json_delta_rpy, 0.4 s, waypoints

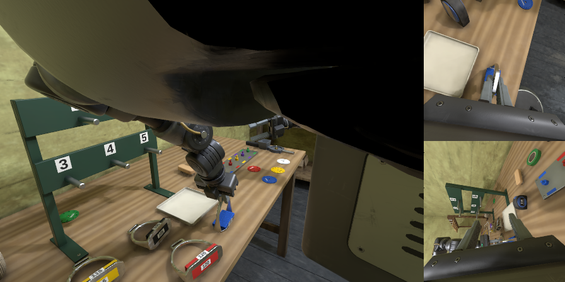R 563 -383 985, 58 77 -29, 16 -45 -88, 62. L 475 -110 850, 16 -48 -86, -95 -32 0, 10. Base. Camera 86 312 1229, 68 -66 -32, -70 -71 -2

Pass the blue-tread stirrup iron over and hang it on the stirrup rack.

{"right": {"position": {"x": 2.4, "y": 6.3, "z": -2.8}, "rotation": {"roll": -0.7, "pitch": -2.0, "yaw": 1.1}}, "left": {"position": {"x": -0.1, "y": -0.2, "z": 2.1}, "rotation": {"roll": -0.2, "pitch": -0.3, "yaw": -0.1}, "grip": 0.00}, "base": {"forward": 0.3, "left": 0.0, "turn_left": 0.0}}
